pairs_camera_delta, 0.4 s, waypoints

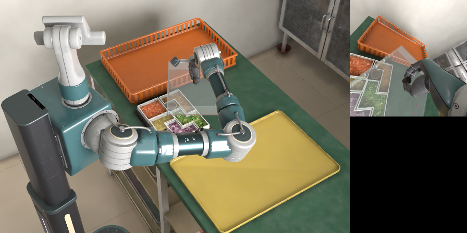R 76 -137 1758, 3 68 73, -16 -72 68, 14, tips 15 33 124, 24 62 125, 6 62 125, -10 43 56, -22 42 51. Base. Camera 1338, -2 -70 -72

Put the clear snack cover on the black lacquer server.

position x=-71 y=+47 z=-16 rotation rx=-0.5 ry=-17.8 rz=-17.9 grip=-13 thumb thumb_x=+1 thumb_y=+12 thumb_z=-4 index index_x=-1 index_y=-6 index_z=-2 middle middle_x=+1 middle_y=-7 middle_z=-3 ring ring_x=+0 ring_y=+0 ring_z=+0 little little_x=+1 little_y=+0 little_z=+0 | base forward=+0 left=+0 turn_left=+0.0
